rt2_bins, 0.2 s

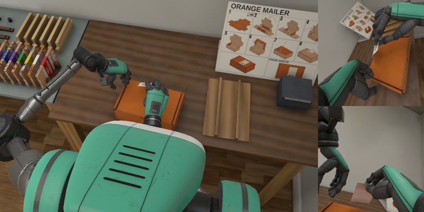R 524 92 939, 84 28 -46, 52 -20 83, 0, tips 19 43 124, 28 51 125, 4 56 125, -12 47 120, -28 51 110. L 543 217 894, -4 5 -100, -67 74 7, 29, tips 15 -25 124, 21 -69 126, 4 -69 126, -13 -70 122, -27 -72 109. Base. Camera -117 -74 1890, 51 11 -85, 20 -98 -1

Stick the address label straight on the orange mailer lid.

0 128 130 127 128 128 128 255 126 122 131 128 132 131 128 128 128 128 128 129 128 128 128 129 129 128 128 128 128 179 128 128 128 128 128 128 128 128 128 128 128 128 128 128 128 128 128 128
